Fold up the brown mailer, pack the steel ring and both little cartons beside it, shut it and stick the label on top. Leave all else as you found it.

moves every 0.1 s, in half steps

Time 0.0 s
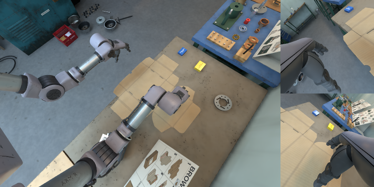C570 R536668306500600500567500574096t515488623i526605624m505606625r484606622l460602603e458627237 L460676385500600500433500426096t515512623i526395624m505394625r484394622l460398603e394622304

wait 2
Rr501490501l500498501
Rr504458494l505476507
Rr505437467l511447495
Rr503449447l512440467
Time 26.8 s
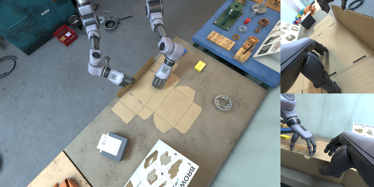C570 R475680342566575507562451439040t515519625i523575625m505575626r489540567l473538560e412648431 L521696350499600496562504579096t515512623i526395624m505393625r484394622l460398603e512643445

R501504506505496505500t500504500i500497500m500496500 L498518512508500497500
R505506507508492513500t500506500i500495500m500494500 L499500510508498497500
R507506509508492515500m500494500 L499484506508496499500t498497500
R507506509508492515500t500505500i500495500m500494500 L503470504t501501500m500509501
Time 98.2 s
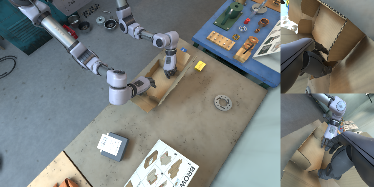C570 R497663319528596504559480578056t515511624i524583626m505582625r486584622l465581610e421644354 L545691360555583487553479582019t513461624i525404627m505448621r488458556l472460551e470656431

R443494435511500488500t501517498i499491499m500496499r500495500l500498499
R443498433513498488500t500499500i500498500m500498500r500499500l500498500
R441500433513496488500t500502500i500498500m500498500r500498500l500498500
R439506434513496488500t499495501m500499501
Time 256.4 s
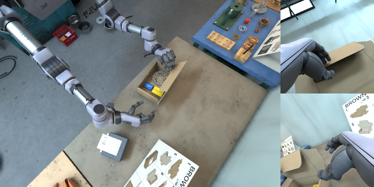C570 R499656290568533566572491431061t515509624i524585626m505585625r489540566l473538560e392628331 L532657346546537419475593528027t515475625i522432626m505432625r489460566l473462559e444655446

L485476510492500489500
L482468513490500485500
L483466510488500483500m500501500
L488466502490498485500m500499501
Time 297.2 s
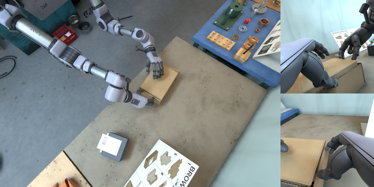C570 R500678314535578552577507437060t515509625i524584625m505584625r489540566l473538559e400639356 L508673345493568427452562562071t516497624i524411626m505411625r485411622l463412610e433657441

L510502497
L506500497
R500500502500500500500 L496500503
Lt498496501
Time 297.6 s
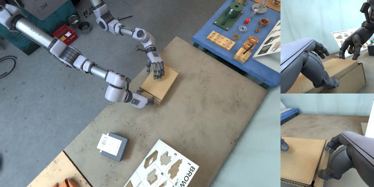C570 R500678315535578552577508437060t513510625i524584625m505584625r489540566l473538559e400639355 L508673345493568427452562562071t516497624i524411626m505411625r485411622l463412610e434657440

Rt499499499
Rt501500499
Lt499498500
Rt502500500 Lt499497500
R500500502
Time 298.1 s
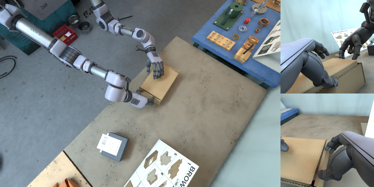C570 R500678315535578552577507437060t514510624i524584625m505584625r489540566l473538559e400639356 L508673345493568427452562562070t515496625i524411626m505411625r485411622l463412610e434657441

R499498506500502498500
R497500506
R499506504
R500512500
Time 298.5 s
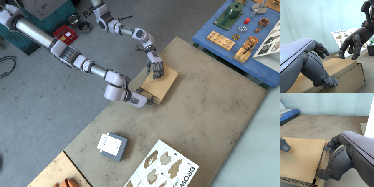C570 R499678315536578551577506436059t516510624i524584625m505584625r489540566l473538559e399640357 L508673345493568427452562562070t515496625i524411626m505411625r485411622l463412610e434657441

R498516500
R498516502t499499501 L502502500t499497500
Rt497500501 L504504497
L506498497500502500500
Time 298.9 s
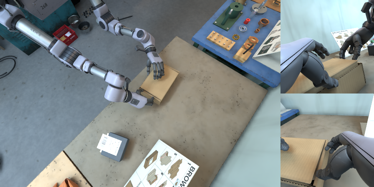C570 R499678315536578552577507436061t518508625i524584625m505584625r489540566l473538559e399640356 L508673344493568427452562562071t515497624i524411626m505411625r485411622l463412610e434657440

Rt495501500 L504486497t499496500
Rt494501500 L504476497
L504472499
Rt494501500 L504470497500500498500t498494500
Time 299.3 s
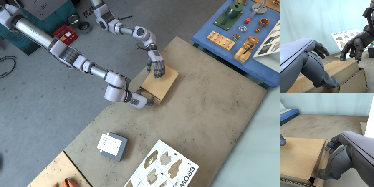C570 R499678315536577552577507436061t517509625i524584625m505584625r489540566l473538559e399640356 L509668344492568427453562563071t516497624i524411626m505411625r485411622l463412610e435656439

Rt493501499 L504470497
L506470497
L508472497
Rt494502500 L507472495
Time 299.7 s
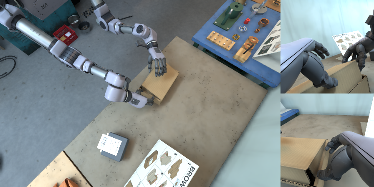C570 R499678315536577552577507436061t516508624i524584625m505584625r489540566l473538559e399640356 L510661343492568427453562563069t515495624i524411626m505411625r485411622l463412610e436655438

Rt493502500 L509472495
L511472494
L511474494
R497516504t493503500 L507482495
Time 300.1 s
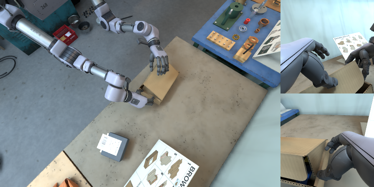C570 R500678315536577552577507436061t515508624i524584625m505584625r489540566l473538559e399640356 L512655342492568427453562563069t515495624i524411626m505411625r485411622l463412610e439653436

L504492497t498498500
hold
hold
L509484493504496497500
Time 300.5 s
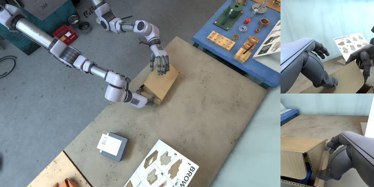C570 R500678315536577552577507436061t515508625i524584625m505584625r489540566l473538559e399640356 L513654341493568427453562563069t515495624i524411626m505411625r485411622l463412610e439652435

L520464485507490493500
Rt493503499 L526458480509490493500t498499500
L527460478511490492500
Rt493504499 L531464478511490490500
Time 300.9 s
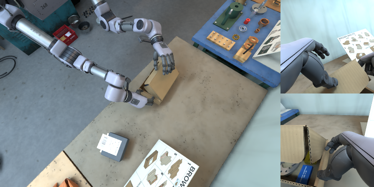C570 R500678315536577552577507436061t515508624i524584625m505584625r489540566l473538559e399640356 L519645337501574432451559564069t515495624i524411626m505411625r485411622l463412610e441647428

L531468478509490491500
Rt493505500 L535470475509490493500
L535474473509492493500
Rt496504500 L539478473509492493500t498500501
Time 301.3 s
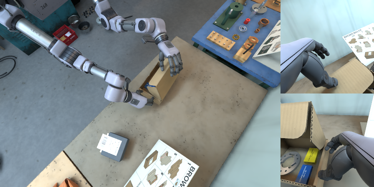C570 R499678315536577552577507436060t513509624i524584625m505584625r489540566l473538559e399640356 L526640332508578437450558565069t515495624i524411626m505411625r485411622l463412610e446638422

L539482473509492495500
Rt497504500 L541488472507494495500t498500500
L541490472505494495500
L543494472507494495500
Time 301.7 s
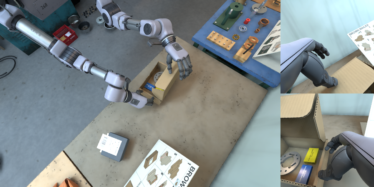C570 R499678315536577552577507436060t513509624i524584625m505584625r489540566l473538559e399640356 L536636325514581443448555566068t515494625i524411626m505411625r485411622l463412610e453627417

Rt498504500 L537496475505496495500t498501500
L509496495504498497500t498502500
L482496515
Rt499504500 L467496523501502504500
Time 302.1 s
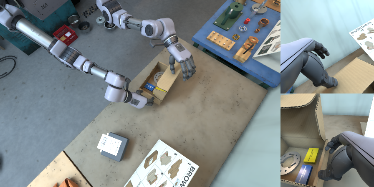C570 R499678314536578552577507436060t513509624i524584625m505584625r489540566l473538559e399640356 L538635324516583446448554566069t514495625i524411626m505411625r485411622l463412610e455622415

L467490523501506508500t499502499
L471484522503510510500t500502499
Rt498503501 L469482524506514513500t501500500
L458482546508514515500t502500500
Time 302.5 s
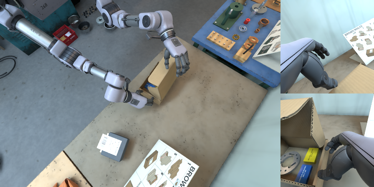C570 R499678314536578552577507436060t514509625i524584625m505584625r489540566l473538559e399640356 L529631330504585448449547572070t514496624i524411626m505411625r485411622l463412609e453626417

L445482570512514513500
Rt499504500 L435484585514516512500
L435486583516516514500
L431492574518518516500
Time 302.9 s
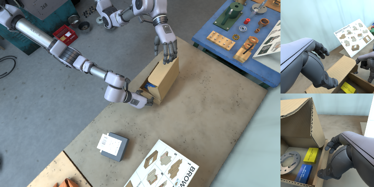C570 R499678314536578552577507436059t515510625i524584625m505584625r489540566l473538559e399640356 L515628347492590457453535581070t515496624i524411626m505411625r485411622l463412609e450635421

L426500564522520517500
L425510554525522519500
L424520549527524521500
Rt499503499 L438550531525524519500
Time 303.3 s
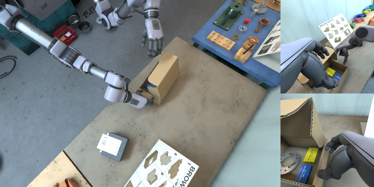C570 R499678314536578552577507436060t515510625i524584625m505584625r489540566l473538559e399640356 L500631357476593473462517591070t515496624i524411626m505411625r485411622l463412609e447638422

L453574512520524517500
L473556506513518510500
L490518503
Rt498502500
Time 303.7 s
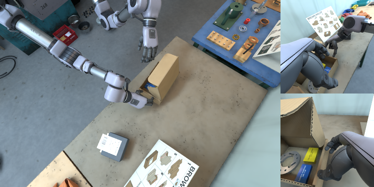C570 R499679314536578552577507436060t515509624i524584625m505584625r489540566l473538559e399640356 L493641359467593485473505596070t515496624i524411626m505411625r485411622l463412609e445640423

hold
R501510508 L500506500
R501506506t498502501 L503538492500500502500
R501502504 L504570481500498502500
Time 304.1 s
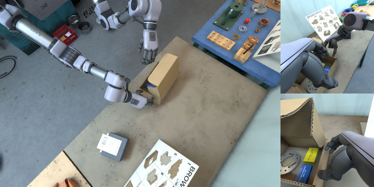C570 R499678314536578552577507436059t514510624i524584625m505584625r489540566l473538559e399640356 L494646358466593485472505596070t515496624i524411626m505411625r485411622l463412609e444641423

R500498502 L505586475
R502494502t500502500 L506586471
R504494501500498498500 L510586468
R504494501t501500500 L512582466
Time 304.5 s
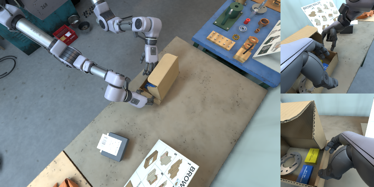C570 R500677315536577552577506437057t514512625i524584625m505584625r489540566l473538559e399640356 L495665351465593486472505596070t515496624i524411626m505411625r485411622l463412609e442643424

R502500502t501498500 L512582468
R503504504 L509582475
R503510504t501498500 L505588479
R500512502 L504582483
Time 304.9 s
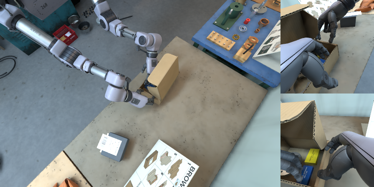C570 R500678315536577552577506437060t515509625i524584625m505584625r489540566l473538559e400639356 L497683345465593486472504596070t515496624i524411626m505411625r485411622l463412609e443641423

L503560492
L502534500
Rt498500500 L500522502
L498518502
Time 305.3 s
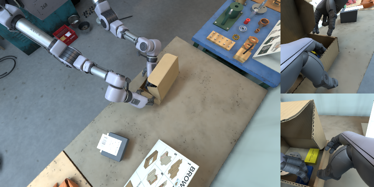C570 R500678315536577552577507437060t517509625i524584625m505584625r489540566l473538559e400639356 L497690344466593485472505596070t515496624i524411626m505411625r485411622l463412609e444641423

L502512502
Rt497500499 L504510501
L506510501r500498501
Rt497500500 L506510501r500497501
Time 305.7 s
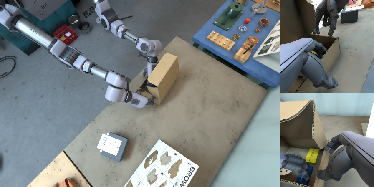C570 R500678315536577552577507437060t516509624i524584625m505584625r489540566l473538559e400639356 L498690343467593484472507596070t515496624i524411626m505411625r486414621l463412609e445640423

Rt497500500 L504510501r500496501
L504510501r500494501
L502510502
Lr499493501
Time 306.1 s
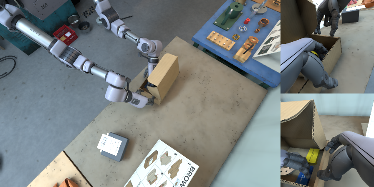C570 R500678315536577552577507437060t515509624i524584625m505584625r489540566l473538559e400639356 L499690343467593484472507596070t515496624i524411626m505411625r486414621l463412609e447638422

Lr499492501
Rt497501501 Lr499492500
Lr499492500
hold
hold
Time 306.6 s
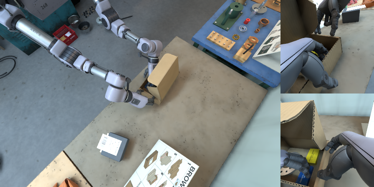C570 R500678315536577552577507437060t515509625i524584625m505584625r489540566l473538559e400639356 L500690343468593484472507596070t515496624i524411626m505411625r485409621l463412609e447639423

L497510504503500504500
hold
Lr500498500
L495508505
L496504503r500500501
L500502500r500501501
Rt498501499 L502504500
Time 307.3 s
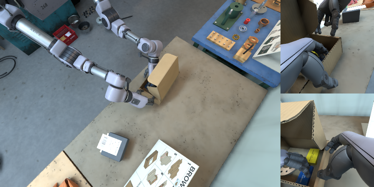C570 R500678315536577552577507437060t515509625i524584625m505584625r489540566l473538559e400639356 L500690343467593484471506596070t515496624i524411626m505411625r485407622l463412609e447638422

L504504499r500501500
R499510504 L504504499
L504504499
Lr500500501
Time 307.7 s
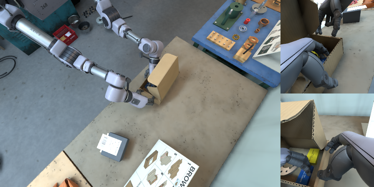C570 R500678315536577552577507437060t515509624i524584625m505584625r489540566l473538559e400639356 L501690342466593484472506596070t515496624i524411626m505411625r485410622l463412609e449636421

Rt497502500 Lr500499500
hold
Lr500499500
L499500504
L497490504500500502500
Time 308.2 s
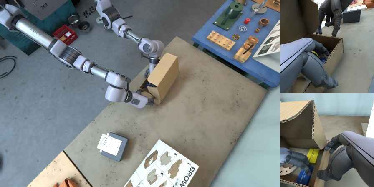C570 R500678315536577552577507437060t515509624i524584625m505584625r489540566l473538559e400639356 L501690342466593484472506596070t515496624i524411626m505411625r485409622l463412609e449636422

L493484507
L492486513r500501500
Rt497502501 L492492519
Ri500501500 L493496523
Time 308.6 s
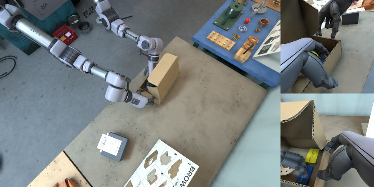C570 R500678315536577552577507437060t515509624i524584625m505584625r489540566l473538559e400639356 L499687345466593484472506596070t515496624i524411626m505411625r485410622l463412609e446639423

L493498521
L496500513
Rt497502500 L499500504500500500500
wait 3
Rt497502499 Li501493500m500493500r499494500l499494498
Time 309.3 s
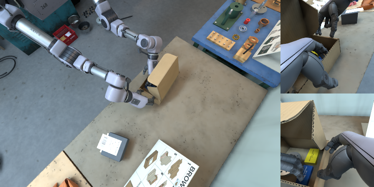C570 R500678315536577552577507437060t515509625i524585625m505584625r489540566l473538559e400639355 L499687347466593484471506596070t515496624i524411626m505411625r485410622l463412609e445642425

Li501489499m500483499r499486498l498492497
Li502483496m500483498r498483497
Li502483495m500483497r498483496l498493497
Ri500499500 Li502485495m500486497r499488497l498493496
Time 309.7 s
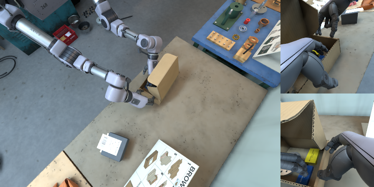C570 R500678315536577552577507437060t515509624i524585625m505584625r489540566l473538559e400639356 L499687347466593484472506596086t515496624i526396624m505394624r484395620l462405607e445642425

L500502502i501490496m500490498r499491498l498493496
Li501492496m500493499r499494498l499494496
Li501494497m500494499r499494498
Lm500495499r499495498l499494497
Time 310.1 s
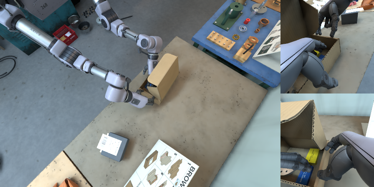C570 R500678315536577552577507437060t515509624i524584625m505584625r489540566l473538559e400639356 L499687347466593484472506596096t515496624i527382618m505381622r483383617l461399604e445642425

Rt497503500 Lm500495499r500496499
Lm500497500l499494496
Lt500499500l499494496
L498502502
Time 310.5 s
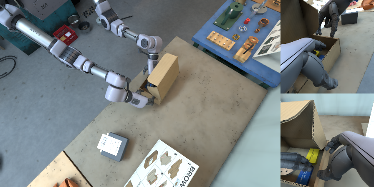C570 R500678315536577552577507437060t515509624i524584625m505584625r489540566l473538559e400639356 L499687347466593484472506596096t515496624i528379617m505375621r482378615l459392599e445642425

L491506507
L483510512
L478512517502500500500
L480512515
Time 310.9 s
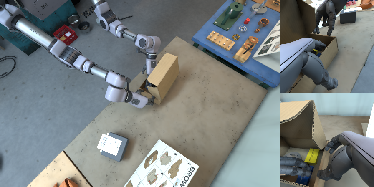C570 R500678315536577552577507437060t515509624i524584625m505584625r489540566l473538559e400639356 L497688348466593484471506596096t515496624i528379617m505375621r482378615l458390598e441645426

L487514510
Rt497503501i500500501 L495516505
L498516502
L500514500
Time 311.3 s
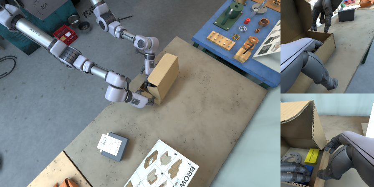C570 R500678315536577552577507437060t515509625i524584626m505584625r489540566l473538559e400639356 L494692350466593485472505596096t515496624i528379617m505375621r482378615l458390598e440647427

L502508500
Rt499504499i500499499m500498500r500500499 L506504499
Rt500511498i500495499m500494499r500500497l500500498 L506504497
Rt501520498i499491499m500490499 L506502497r500501501
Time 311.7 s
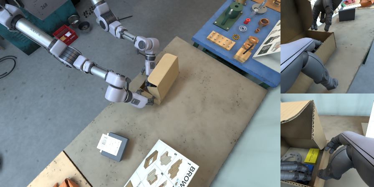C570 R500678315536577552577507437058t515510625i524583626m505583625r489540566l473538559e400639355 L495692349466593484472506596096t515495624i528379617m505375621r482378615l458390598e441646427

Rt501519498m500494499r500500497l500500497 L508502497
Rt500509499i500498500m500499500r500500497 L508502497
Rt500499500i500503500m500504501r500500497l500500498 Lr500501501
Rt499492501i501505500m500505501r500500497l500500498
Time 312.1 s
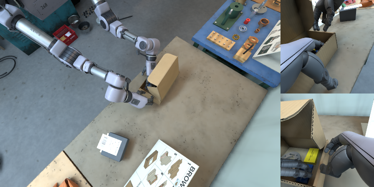C570 R500678315536577552577506437037t516524623i523576625m505577624r489540561l473538556e399639356 L496692348466593484472506596096t515495624i528379617m505375621r482378616l458390598e442644426

Rt499491501r500501497l500500498
Rt499490501i500504500m500503500r500501499l500501498 Lr500500499
Ri500499500m500499500r500499506l500500505 L501504504
Rt499487501i500502500m500502500r500499506l500499505 Lr500499498
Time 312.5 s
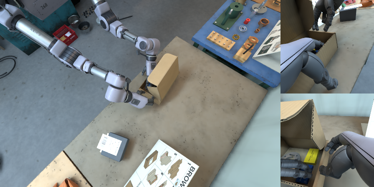C570 R500678314536577552577506437045t516521623i524581625m505581625r488541559l473538554e400639356 L497692348466593484472506596096t515495624i528379617m505375621r482379616l458390598e443644426

Rt499484501i500503501m500503501r500500506l500500505 Lr500499498
Rt499483500l500500502 Lr500499499
Rt499486500i500502500m500502500 Lr500499501
Rt499489500 L500500502r500504504
